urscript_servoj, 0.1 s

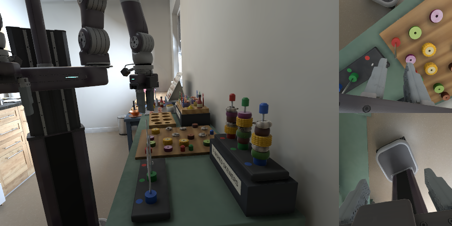R joints -17 10 31 124 0 15 31, 310 -114 231, 0 0 -100, -26 -97 0, 94. L joints 17 8 52 103 2 18 -5, 336 272 187, -1 -1 -100, -24 97 -1, 30. Torso joints 890. Base. Camera 921 -23 317, -81 55 -23, 57 82 -4
servoj([-0.2900, 0.1683, 0.5422, 2.1710, 0.0026, 0.2586, 0.5483]) # right
rq_move(0) # right
servoj([0.2983, 0.1363, 0.9152, 1.7924, 0.0288, 0.3061, -0.0813]) # left
rq_move(174) # left
set_torso([0.890])
set_base([0.000, 0.000, 0.0000])

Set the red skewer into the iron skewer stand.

servoj([-0.2906, 0.1624, 0.5392, 2.1748, 0.0008, 0.2645, 0.5507]) # right
servoj([0.2973, 0.1285, 0.9158, 1.7935, 0.0199, 0.3142, -0.0718]) # left
set_torso([0.888])
set_base([0.000, 0.000, -0.0004])
